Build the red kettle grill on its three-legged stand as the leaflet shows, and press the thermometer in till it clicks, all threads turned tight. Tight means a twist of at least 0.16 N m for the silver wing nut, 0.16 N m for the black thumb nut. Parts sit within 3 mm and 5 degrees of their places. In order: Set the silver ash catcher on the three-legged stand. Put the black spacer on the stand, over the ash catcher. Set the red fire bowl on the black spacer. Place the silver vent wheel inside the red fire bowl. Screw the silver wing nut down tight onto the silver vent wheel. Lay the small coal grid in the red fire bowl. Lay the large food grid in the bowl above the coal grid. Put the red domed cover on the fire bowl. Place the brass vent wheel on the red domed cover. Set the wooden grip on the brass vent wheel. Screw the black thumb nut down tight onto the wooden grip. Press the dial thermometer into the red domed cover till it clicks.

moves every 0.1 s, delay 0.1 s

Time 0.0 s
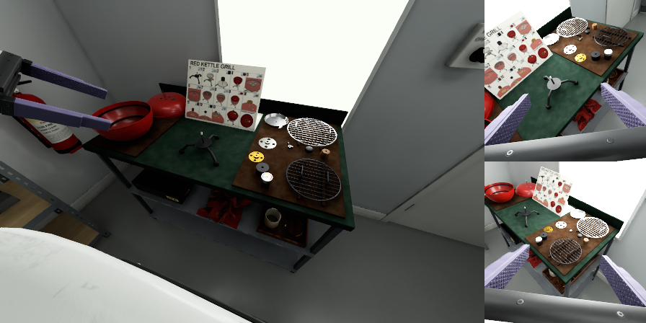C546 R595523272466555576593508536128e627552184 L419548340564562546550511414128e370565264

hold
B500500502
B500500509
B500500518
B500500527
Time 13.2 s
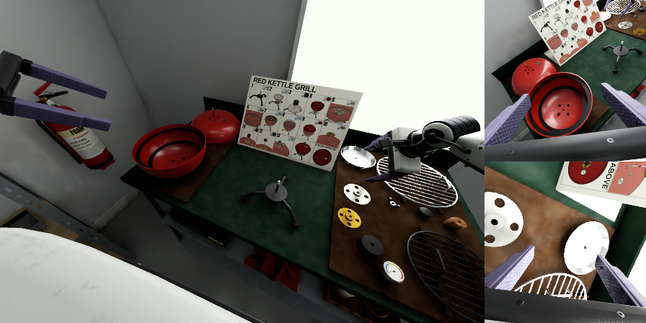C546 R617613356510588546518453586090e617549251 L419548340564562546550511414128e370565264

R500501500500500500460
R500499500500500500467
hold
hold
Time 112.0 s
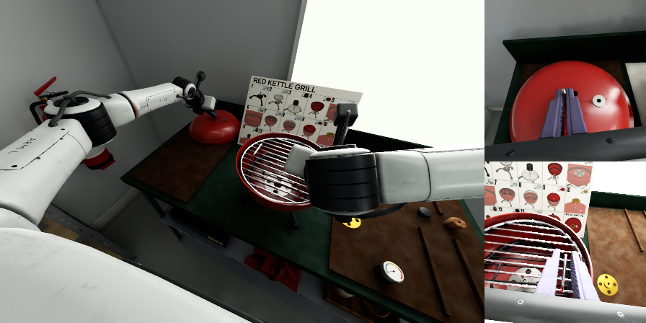C546 R548578324535564568588502452020e597520269 L463604434520572566596500471005e420545321

hold
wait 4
R500498500
R498490496
R497481492
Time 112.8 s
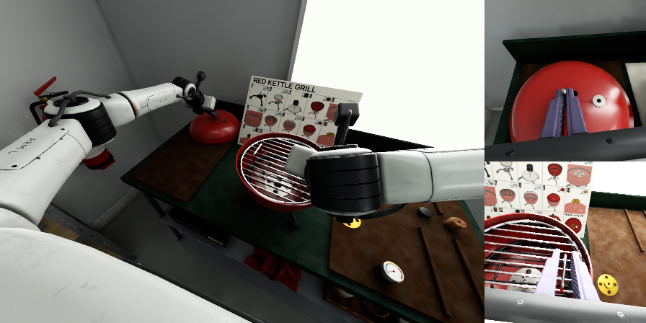C546 R548576323535564568588503452020e597519269 L463604434520572566596500471005e419545321

R499478491499497500500e504485491
R505478492498495500500
R516483494497492500500
R525491495497490500500
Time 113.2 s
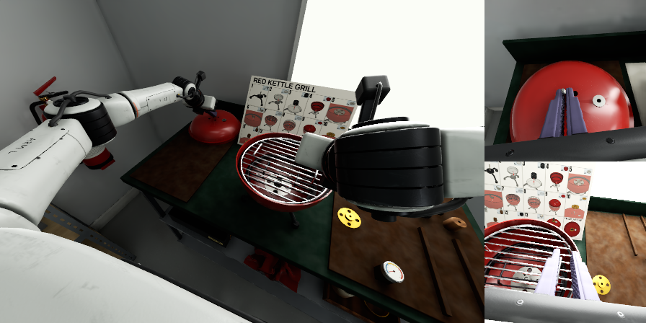C546 R549567320531565569590502457020e600514265 L463604434520572566596500471005e420545321

R533502494497488500500
R537514492496487500508
R537527490495485500500
R535536489495484500519e535529434
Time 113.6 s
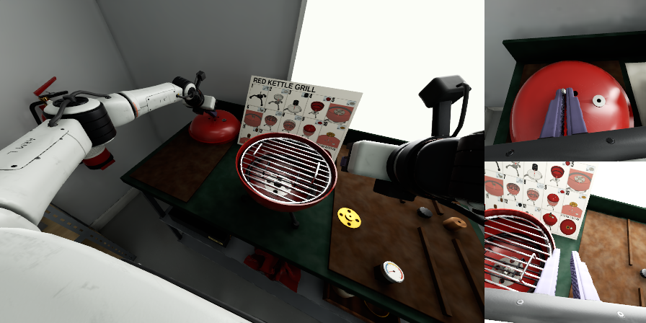C546 R566572316516570569598500478024e624522238 L463604434520572566596500471005e419545321

R532542488495483500500e525527434
R527546487495483500510e515527442
R522549488495483500500e509522451
R519549489495484500507
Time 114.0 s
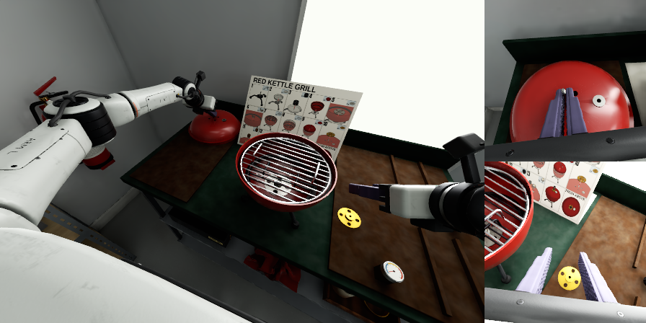C546 R577590311500575566600499501049e631532217 L463604434520572566596500471005e419545321

R514543492496486500500
R509536494497488500503
R504527497497492500500
R502518500498495500500
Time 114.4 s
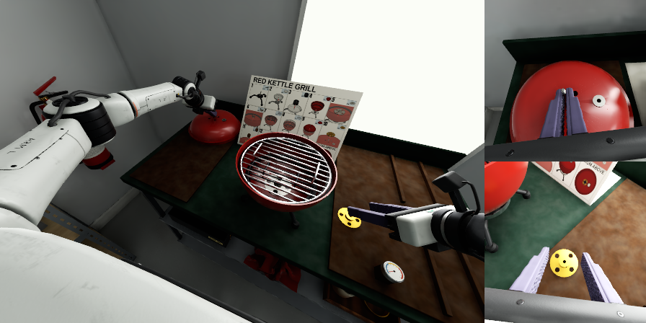C546 R583609308486579560598500522059e632538206 L463604434520572566596500471005e419545321

R500509501
hold
hold
hold
hold
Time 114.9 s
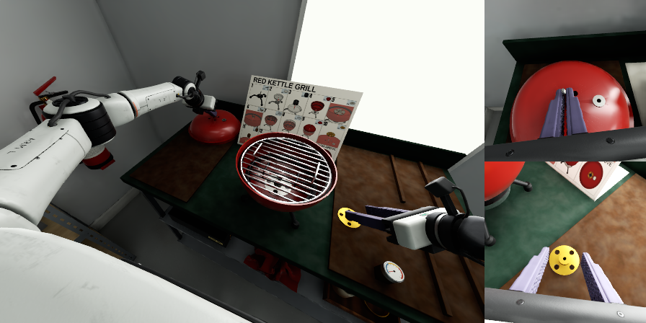C546 R583611308485579559597500524059e632538207 L463604434520572566596500471005e419545321

hold
L498490496
R500500500500499500500 L495479491
L490467480
L485462466
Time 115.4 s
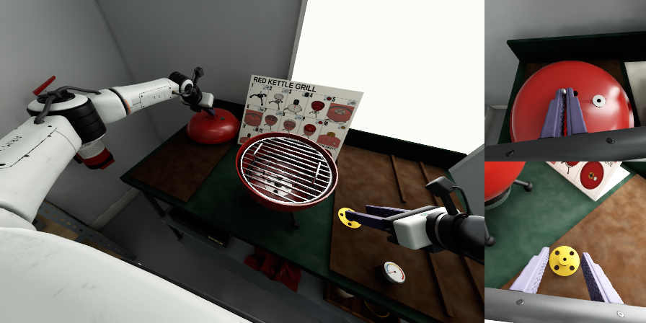C546 R583611308485579559597500525059e632538206 L460597428520573566596500471005e411541318

L481463458501501499500
L482465454
L485466452
L488465451
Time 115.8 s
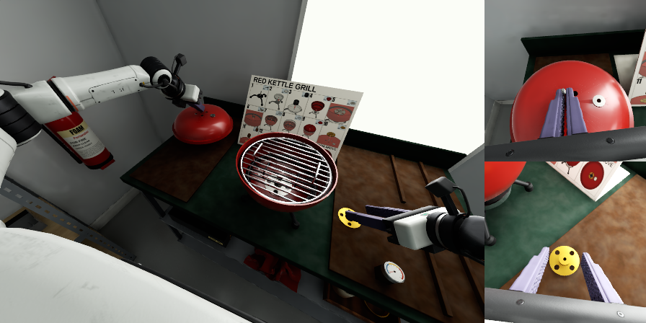C546 R583611308485579559597500525059e632538206 L452583409520573566596500471005e391535306

L491465449500502500500
L493467448e472493470
L497468448501501499500e477494472
L502468448501501499500e481497475
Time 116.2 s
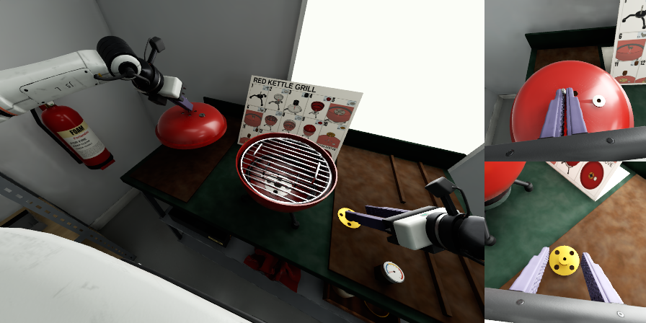C546 R583612308485579559597500525059e632538207 L449570386521573565595500469005e379533293

L507470447e486498480
L512470448
L519473449501502500500
L525475450
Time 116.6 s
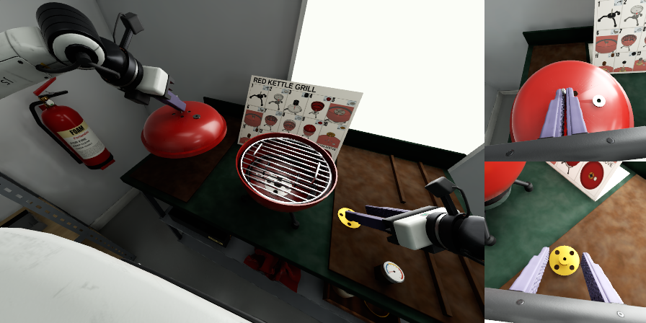C546 R583611308485579559597500525059e632538207 L454559363522573565595500468005e375531287

L532478453
L539481456500501499500
L545485461500502499500e528475529
L550488465e537470533
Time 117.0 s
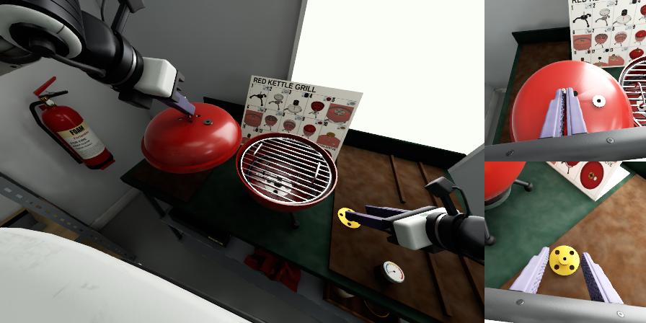C546 R583611308485579559597500525059e632538207 L467552345522573565595500468005e379527293

L553491470e548468535
L556495475e555471534
L558499480501502499500e561475529
L558502484e563480523
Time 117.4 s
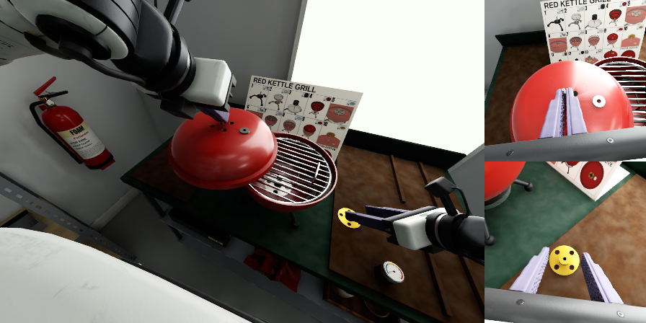C546 R583612308485579559597500525059e632538207 L494550332523572565594500466005e407511311

L558504488500502500500e563485517
L557506491e560490511
L550508495e550496507
L540508498e540499503
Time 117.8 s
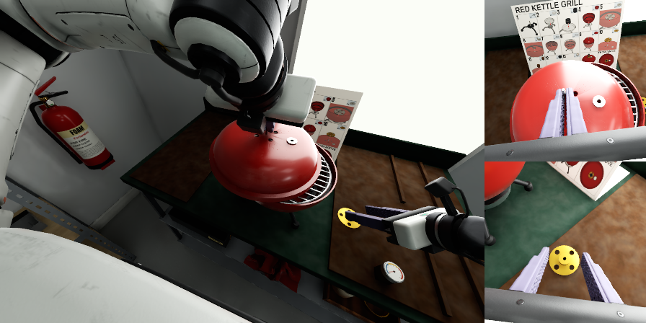C546 R583612308485579559597500525059e632538207 L516553329523573565594501465005e429506316

L528506499
L518504500500501499500
L508501500
L502499500
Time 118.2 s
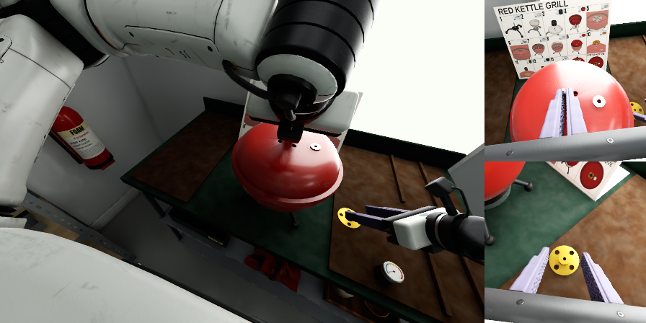C546 R583612308485579559597500525059e632538207 L527556328524573564594500465005e443507317

hold
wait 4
L499498499
L499499499501499500500
L499500499
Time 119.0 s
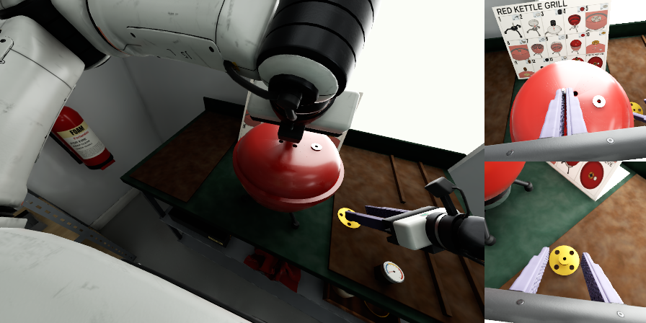C546 R583612308485579559597500525059e632538207 L527556329524572565594500465005e443507317

L500502499
L500504500
L500505500
L500504499
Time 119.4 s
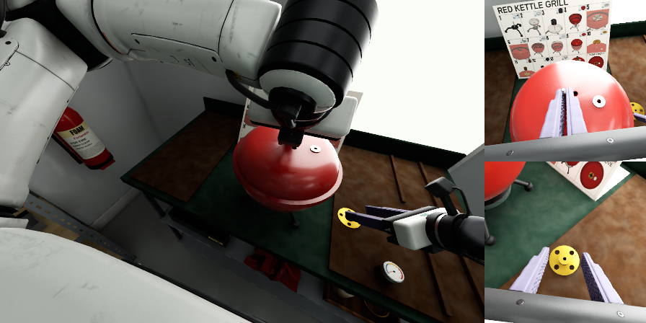C546 R583612308485579559597500525059e632538207 L527558329524572565594500465005e443507318

L500503499
L500502499
hold
L500499500
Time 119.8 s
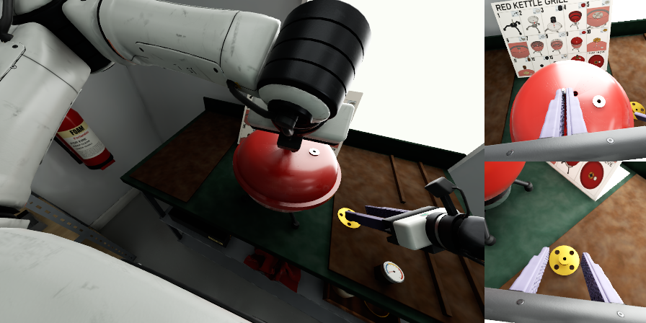C546 R583612308485579559597500525059e632538207 L527560328524572565594500465005e443508318

hold
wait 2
R500507503500500500489 L499499500500500500525
R499514505500501500481
R499516506
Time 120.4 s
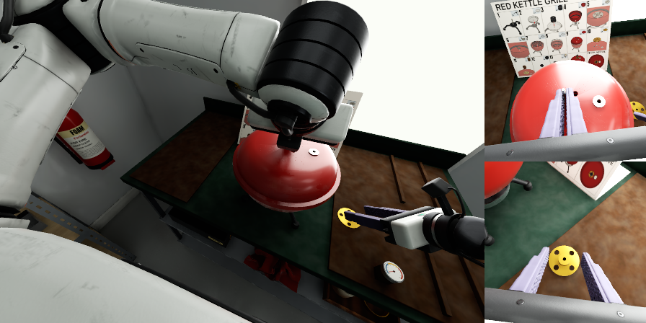C546 R583615309485579559597500524059e632539209 L527560329524573565594500465005e443508318

R499515506500500500477 L500499499
R499513504
R499510503
hold
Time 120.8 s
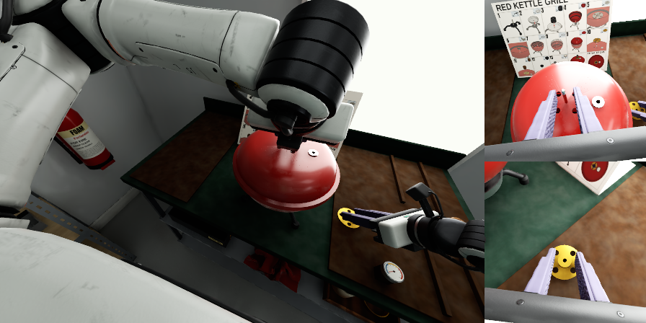C546 R583621311485580559597500524036e631541213 L527560329524572565594500465030e443508318

R500501501500500500476 L500499499
L499490496
L497481493
L496475490
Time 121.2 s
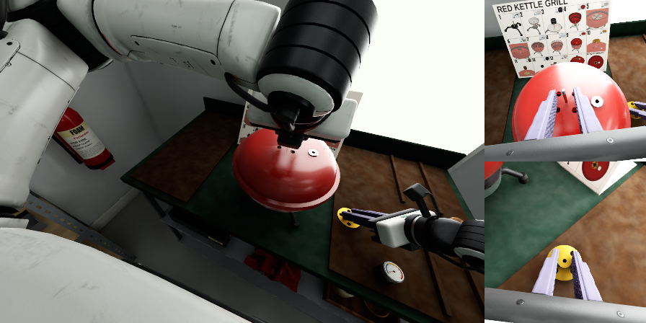C546 R583621311485579559597500524024e631541213 L526555327524572565594500465030e443506317

L495473490
L494477492501506499500
L490484495501513498500
L482494498501519497500
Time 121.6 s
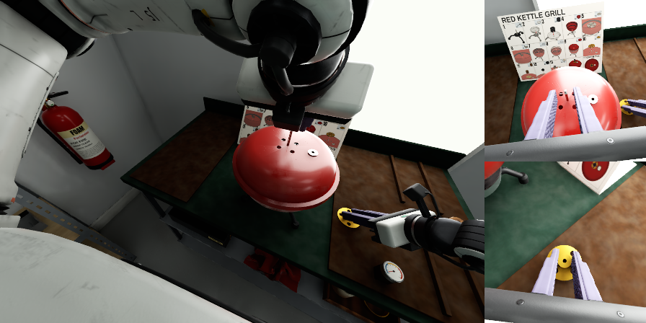C546 R583621311485579559597500524024e631541213 L524546324529571564591499459030e440503316

L475503501502524497497
L472507503503527496500e418538490
L471510503503528496500
L470512502503529496500
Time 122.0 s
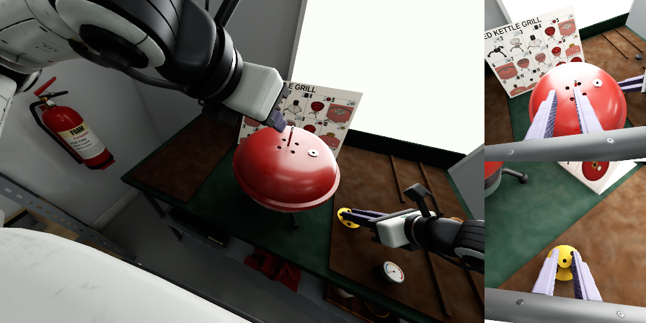C546 R583621311485580559597500524024e631541213 L513547324555567550570497428027e411515315

L470512502503529496490
L472511502503527497500
L474510502503525497496
L476509502503523497500
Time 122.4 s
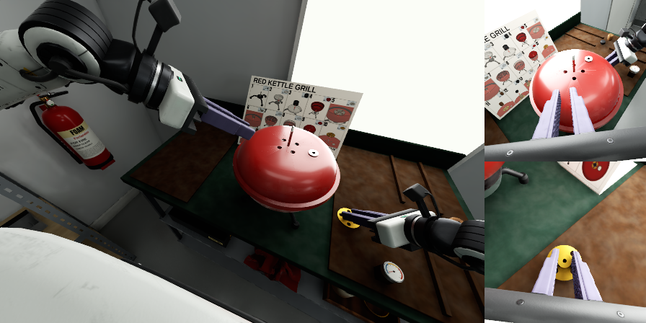C546 R583621311485579559597500524024e631541213 L499553324576561522530498405013e378534292

L479508502503520497500
L484507501502515498500
L490505500501510499500
L495503499501506500500
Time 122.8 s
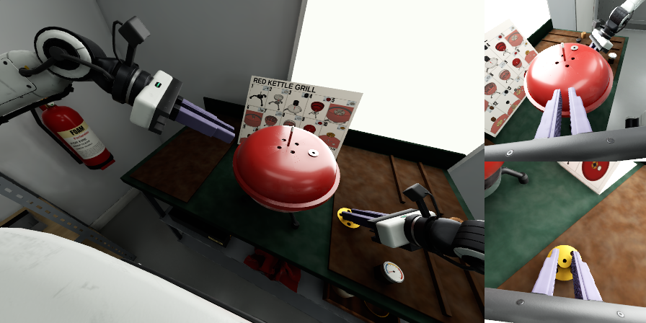C546 R583621311485580559597500524024e631541213 L492556325582557505507500400013e373536285

hold
L500500500500500500500
L500500500
R500499500
R500489500
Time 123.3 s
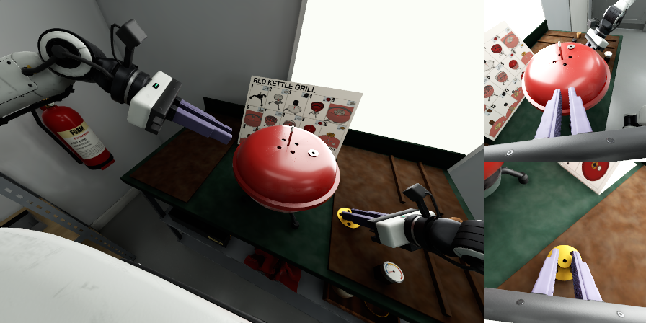C546 R583621311485580559597500524024e631541213 L491556325582557504505500400013e373536285

R500476500
R498461500500501500500e501486495
R497449501e500482495 Le500499500
R493444503500501500500
